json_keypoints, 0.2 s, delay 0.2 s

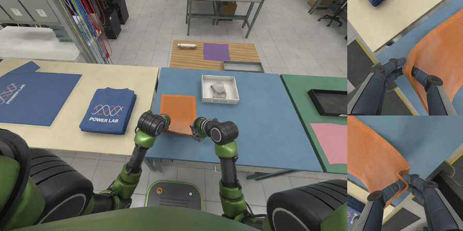R 394 -80 943, 9 13 -99, -76 -63 -15, 0, tips 0 -8 145, 12 2 146, -12 3 146. L 404 115 933, 10 22 -97, 77 -63 -7, 0, tips 0 7 145, 12 -6 147, -12 -5 147. Base. Camera 99 6 1601, 52 5 -85, 9 -100 0
{"right": {"points": [382.5, -95.0, 1061.6, 401.4, -73.4, 944.7, 386.2, -86.1, 941.6], "thumb": [0.0, -7.5, 145.3], "index": [11.5, 1.8, 146.4], "middle": [-11.5, 2.9, 146.1]}, "left": {"points": [392.2, 88.9, 1050.0, 411.6, 108.9, 932.8, 396.1, 121.6, 934.1], "thumb": [0.0, 7.4, 145.4], "index": [11.5, -6.0, 147.4], "middle": [-11.5, -5.2, 146.6]}, "base": [0.0, 0.0, 0.000]}

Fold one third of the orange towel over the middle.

{"right": {"points": [360.0, -94.3, 1058.4, 375.3, -73.1, 940.9, 360.1, -85.8, 938.3], "thumb": [0.0, 23.7, 125.0], "index": [11.5, -22.5, 132.0], "middle": [-11.5, -20.1, 132.7]}, "left": {"points": [368.1, 90.9, 1047.0, 384.8, 109.3, 929.2, 369.4, 122.0, 930.7], "thumb": [0.0, -24.3, 124.9], "index": [11.5, 21.4, 132.5], "middle": [-11.5, 18.5, 132.5]}}
